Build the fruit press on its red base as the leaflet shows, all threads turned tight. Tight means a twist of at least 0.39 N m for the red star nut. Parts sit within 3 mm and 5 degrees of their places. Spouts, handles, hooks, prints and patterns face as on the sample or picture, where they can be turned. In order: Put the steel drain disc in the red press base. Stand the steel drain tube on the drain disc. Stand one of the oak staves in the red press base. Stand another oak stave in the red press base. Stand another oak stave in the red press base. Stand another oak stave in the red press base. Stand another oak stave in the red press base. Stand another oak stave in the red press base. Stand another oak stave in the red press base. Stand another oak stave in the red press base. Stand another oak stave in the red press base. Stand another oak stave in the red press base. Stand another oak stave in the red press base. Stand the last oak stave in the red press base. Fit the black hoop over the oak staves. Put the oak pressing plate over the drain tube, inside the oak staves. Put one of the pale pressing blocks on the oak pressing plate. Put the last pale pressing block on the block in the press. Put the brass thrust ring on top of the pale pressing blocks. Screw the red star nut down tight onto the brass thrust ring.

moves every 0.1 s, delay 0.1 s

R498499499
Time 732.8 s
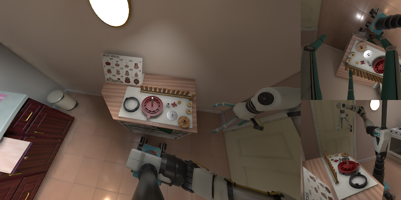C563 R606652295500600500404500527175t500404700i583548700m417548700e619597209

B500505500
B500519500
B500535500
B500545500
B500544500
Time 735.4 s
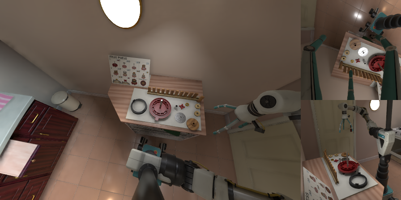C563 R609655291498600500405498531175t500404700i583548700m417548700e622602204

R513527480500506503500
R510532480500506504500
R508538482499506505500
R503541485499505505500
R497544489499503505500e518554493
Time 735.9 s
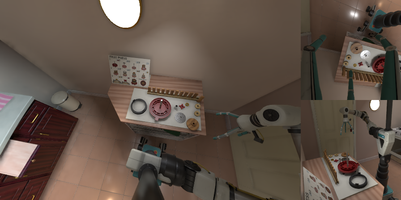C563 R614668283492600501409492540175t500404700i583548700m417548700e628620196

R490545495499501505500e518556500
R484545501499499504500e519560508
R478544507499496503500e517556516
R473541511499494502500e515552523
R468537515499493501500e513544529
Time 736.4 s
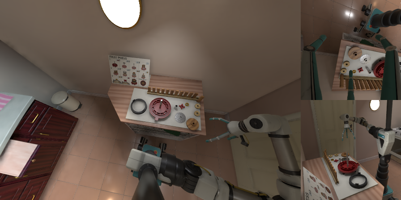C563 R608688283485599500409486540175t500404700i583548700m417548700e636644201

R466532518499492499500e511538533
R465527519500491498500e508530537
R465522520501490497500e506523536
R466517519501489495500e504515538
R468513518502489494500e503511535
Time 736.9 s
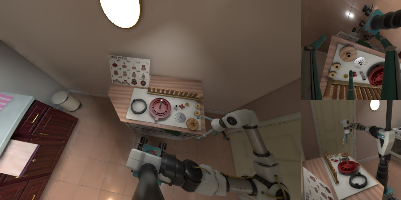C563 R595702290487599498405488528175t500404700i583548700m417548700e639659218

R471509516502490494500e501507534
R474507513502492494500e500505530
R478505511502493494500e499499526
R482503509502494495500e499499520
R487502506501495496500e499498514
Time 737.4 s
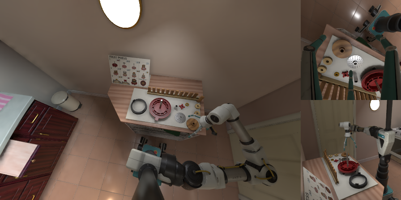C563 R585706296497600499401497514175t500404700i583548700m417548700e639661233

R491501503501496498500e498499508
R495499502e500499500
Re500497496
hold
hold
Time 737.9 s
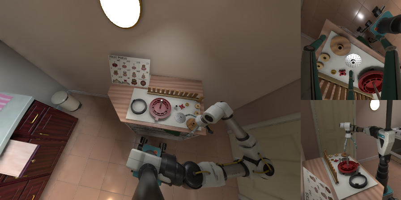C563 R582707298499600500400500510175t500404700i583548700m417548700e639660236

R498499499
R498499499500500499500
R498497499t500505500i495497500m505497500
R498494500t500511500i491495500m509495500
R497491502t500512500i490494500m510494500
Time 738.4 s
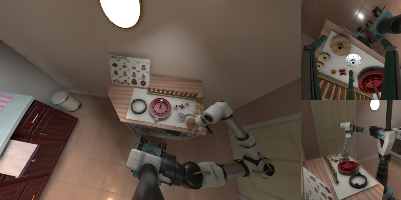C563 R582706298500600500400500510167t500410700i578545700m422545700e639660237

R495488505t500511500i490495500m509495500
R492490510t500511500i490495500m510495500
R488494516t500511500i491495500m509495500
R485501520t500511500i491494500m509495500e496500523
R484507523t500511500i491494500m509494500e496498522
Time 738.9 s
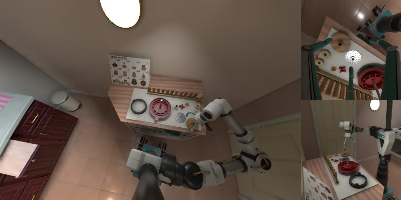C563 R579703303500600500400500510132t500428700i563536700m437537700e638661245

R484512524t500511500i491494500m509494500
R484514525t500511500i490495500m510494500
R483515524t500511500i490495500m510495500e494501521
R483516524t500511500i490495500m510495500e494498520
R484515522t500512500i490494500m510494500
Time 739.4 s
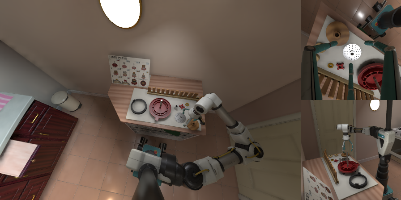C563 R572710314500600499400500510096t500447700i547528700m452528700e635660256

R486515520t500512500i490494500m510494500
R488514518t500512500i490494500m510494500
R490513514t500512500i490494500m510494500
R492512511t500512500i490494500m511494500
R493511507t500506500i490494500m510494500
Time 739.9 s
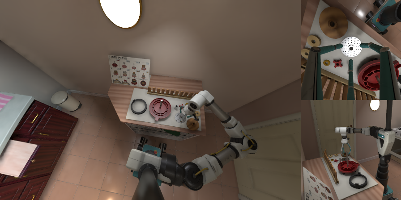C563 R568716321500600500400500510059t500466700i532519700m468518700e632662264

R495509504t500505500i495497500m505497500
R497507502t500505499i496497499m504497499
R498504501t500513497i486492496m514492496
Rt500499500i499499500m501499500
Rt500496501
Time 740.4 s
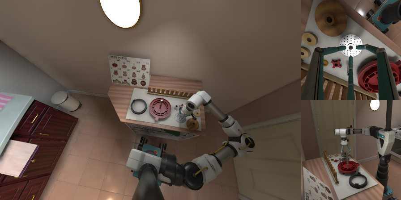C563 R567719323500600500400500510030t500478698i518510698m482510698e631664265

Ri507504502m493504502
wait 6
R498498499
R497497499
hold
R498498499
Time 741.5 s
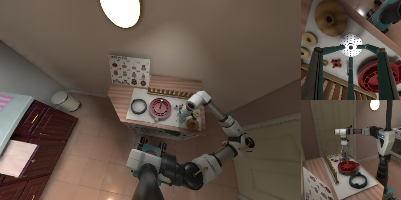C563 R567719322500600500400500510045t500471700i525514700m475514700e631664265

hold
hold
R499504499
R499510499
R499517499
R499520499
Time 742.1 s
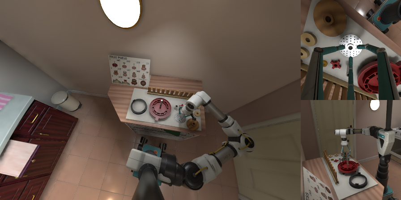C563 R567722322500600500400500510045t500471700i525514700m475514700e631665264

R498518499
R498515499t500503500i497499500m503499500
R499510499t500509500i493496500m507496500
R499506499t500512500i490494500m510494500
R499502499500501500500t500512500i490494500m510494500
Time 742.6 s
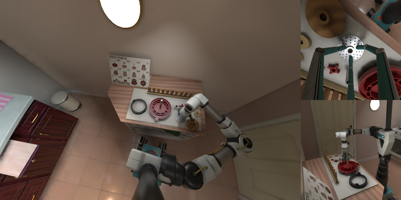C563 R567729322500600500400500510030t500479700i519511700m481511700e631668263

Rt500502499i498499499m502499499
Rt500505497i495497497m507495496
Rt500510495i489494495m513491494
Rt500507497i492495497m509493496
Rt500507498m508494497
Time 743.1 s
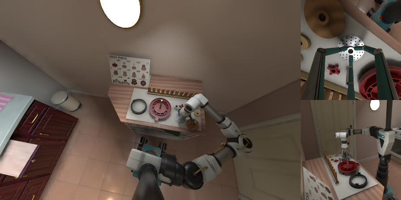C563 R567729322500600500401500511026t500481698i516510699m483510699e631668263

hold
R499497499
R499489499
R498479500
R497464501
R494451502
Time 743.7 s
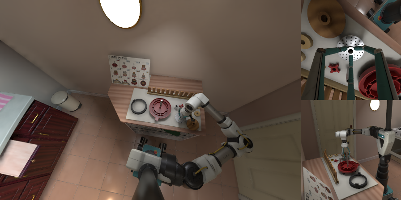C563 R566723322500600500401500511026t500481698i516509699m483510699e631666264

R490441503e496469514
R485437505t500508498i491495497m509492497e494456517
R479438507t500509497i490494496m511491496e491445518
R473441510t500511497i488493496m512490495e486439519
R467445513i489492496m513491495
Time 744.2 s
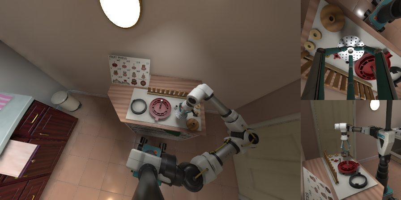C563 R560698325500600500401500511025t500481698i515510698m483510699e627647272

R461450516
R456456519i490492496e470451527
R452460521e466445524
R450462521e463448523
R449464520e461463526
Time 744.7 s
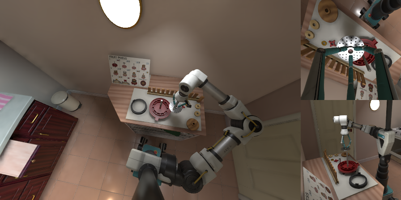C563 R542679333501600499401501511025t500481698i515509698m483510699e613625285

R448468522e458465524
R448474522e457470523
R453488519
R462503515
R477513510
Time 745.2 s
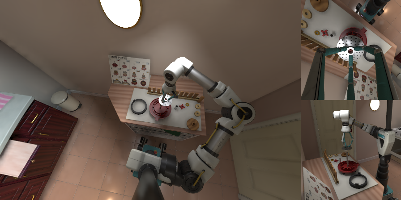C563 R522671342501600499401501511025t500481698i515509698m483510699e596614295

R489515504
R496509500
hold
R499500499
hold
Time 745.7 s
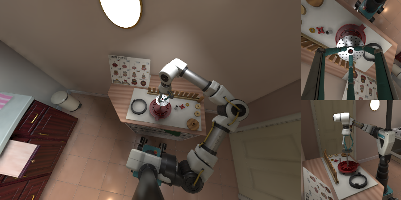C563 R520675343500600500401500511025t500481698i515509698m483510699e595615297

hold
hold
Ri490492496m512490495
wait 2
R498503500500500499500
R498507500
R497511500
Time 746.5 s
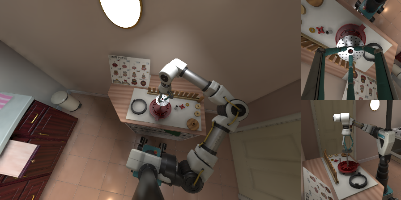C563 R520676343501600500401501511025t500480699i515509698m483509698e594616298

R498513500
R498517500
R499522500
R499531499i491491496
R499539499
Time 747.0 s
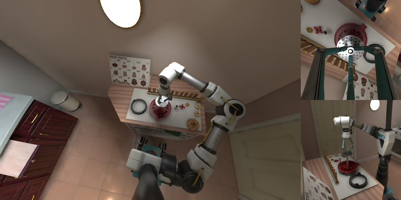C563 R520685343501600500401501511025t500480699i516509698m483509698e595620299

R499546499
R499549499
R499550499
R498548499
R498542499
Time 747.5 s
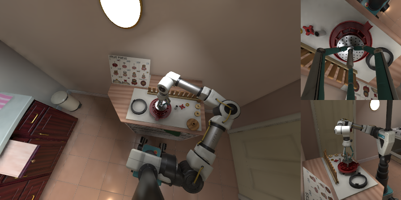C563 R520706343501600500401501511025t500480699i516508698m483509698e597630302

R499535499
R499526499
R499518499
R499510499
hold
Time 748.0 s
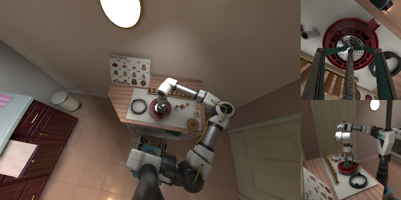C563 R520718343501600500401501511025t500480699i516508698m483509698e597636303

hold
hold
Rt500508498i493494498m509492497
R499499499t500503499i498498499m503497499
Rt500499500i501500500m499500500
R499498499t500499500i501501500m499501500
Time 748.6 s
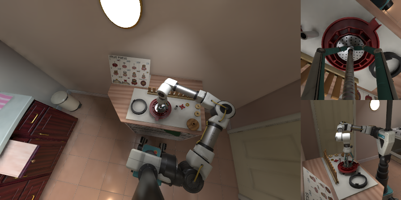C563 R520718343501600500401501511027t500479699i517509698m482510699e598636303

R498490500t500498500i502501500m499501500e499493499
R498480500t500497500i503502500m498501500
R498470500t500495500i506503500m496503500
R499464499i505503501m496503501
R499461499t500497501i504503501m497502501
